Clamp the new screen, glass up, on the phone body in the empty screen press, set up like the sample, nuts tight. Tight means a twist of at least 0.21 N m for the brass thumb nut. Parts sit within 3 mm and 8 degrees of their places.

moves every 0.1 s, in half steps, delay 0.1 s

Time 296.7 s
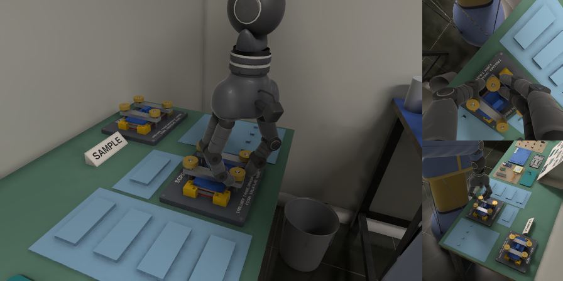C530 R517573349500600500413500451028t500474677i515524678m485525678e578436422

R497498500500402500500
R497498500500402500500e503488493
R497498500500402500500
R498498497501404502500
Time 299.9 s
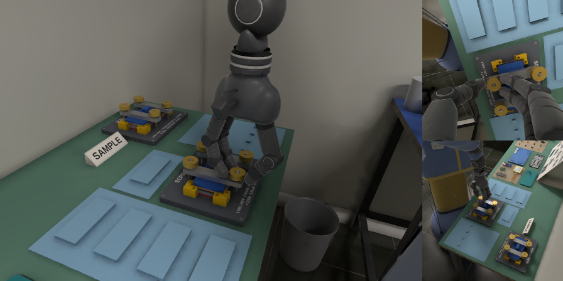C530 R517573348500600500422500563029t500474676i515525678m485525678e576418408

hold
Rt500504500i500495500m500494500
Rt500504500i500495500m500495500
Rt500499500i500495500m500501500
Rt500507498i500495498m500495498
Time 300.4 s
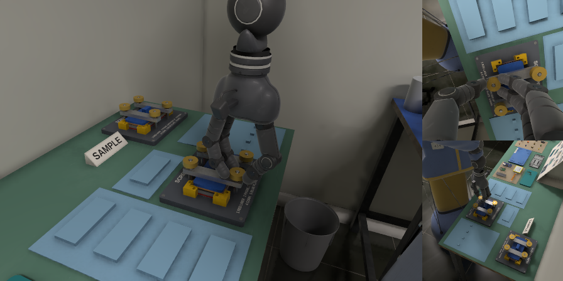C530 R517573348500600500422500563020t500478677i515520678m485520679e576418408

Rt500517493i500487495m500486495
Rt500521491i500485494m500483494
R499498498500508500500t500520491i500485494
R499498498500534500500i500485494m500484494
R499498498500562500500e503508508
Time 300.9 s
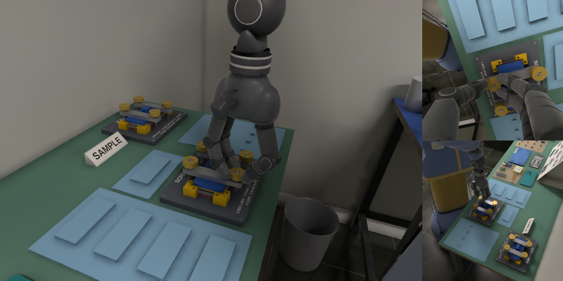C530 R517573348500600500423500564016t500479676i515518678m485518678e576418408

R498498497500582500500t500520491i500485494
R498498497502592499500t500524490i500482493m500481493
R498498497502594499500t500526487i500480491m500479491e501514512
R498498497500596500500t500528487i500479491m500478491e504510509
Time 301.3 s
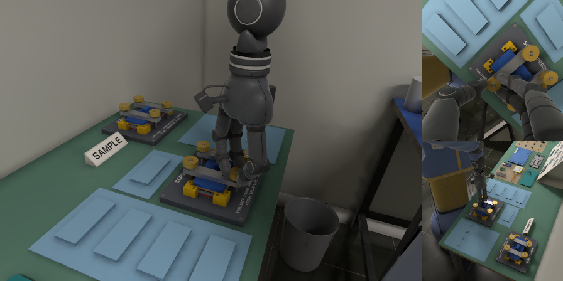C530 R517573348500600500477500597015t500480676i515517678m485518678e575421410

R499498498500596500500
R497498500500596500500
R497498500500596500500e504514512
R499498498500596500500
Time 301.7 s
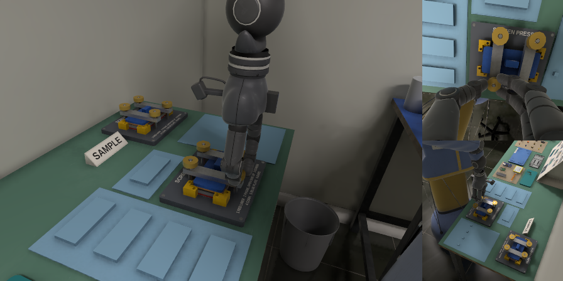C530 R516573348500600500546500589015t500480676i515517677m485518678e576423412

R499498498500596500500
R499498498500596500500e505514514
R499498498500596500500
R499498498499596498500e505512511
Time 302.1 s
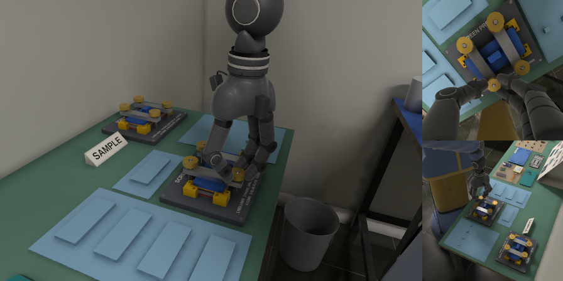C530 R516573349500600500593500537015t500480676i515517677m485518678e576426415

R499498498499596498500
R499498498500596500500t500526487i500480491m500479491
R499498498502596499500t500521491i500484494m500483493e504514512
R499498498502596499500
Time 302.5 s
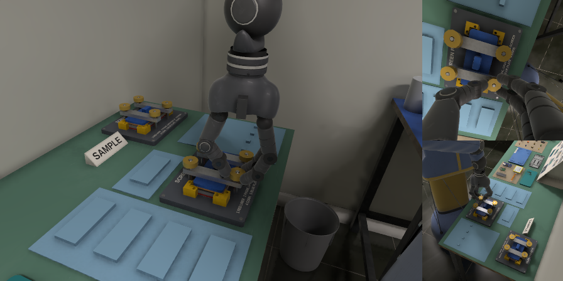C530 R516574349500600500595500468015t500480676i515517677m485518678e577429417

R500498497500596500500m500482493e505512511
R500498497500598500500t500524489i500481492m500480492
R500498497500598500500t500527487i500479491m500478491
R500498497500596500500e507514510
